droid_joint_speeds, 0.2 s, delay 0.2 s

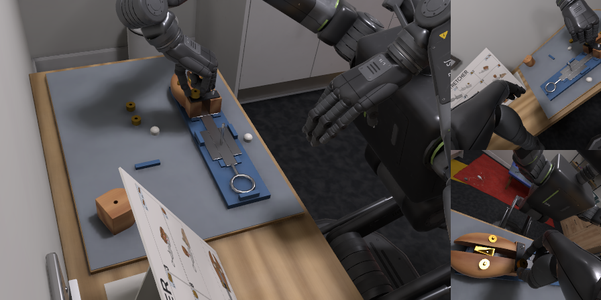R joints 132 28 -113 74 147 -110 -120, 480 -171 91, 0 -1 -100, -97 24 0, 6, tips 15 32 124, 16 62 125, 6 44 72, -10 40 63, -21 39 57. L joints 138 35 -59 130 109 -114 99, 310 106 208, 0 0 -100, -100 0 0, 96, tips 15 12 123, 21 -106 124, 4 -106 125, -13 -107 122, -28 -104 102. Torso joints 142. Camera 715 605 718, -27 -66 -70, -95 30 9

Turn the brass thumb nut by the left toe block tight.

[0.20, 0.54, -0.08, 0.56, -0.04, 1.03, 1.45, 1.00, 0.000, 0.000, 0.000, 0.000, 0.000, 0.000, 0.000, 0.001, -0.010, 0.000, 0.000, -0.009, -0.003, -0.002, -0.005, 0.00, 0.00, 0.00, 0.00, 0.00, 0.00, 0.00, 0.00, 0.000, 0.000, 0.000, 0.000, 0.000, 0.000, 0.000, 0.000, 0.000, 0.000, 0.000, 0.000, 0.000, 0.000, 0.000, 0.000]
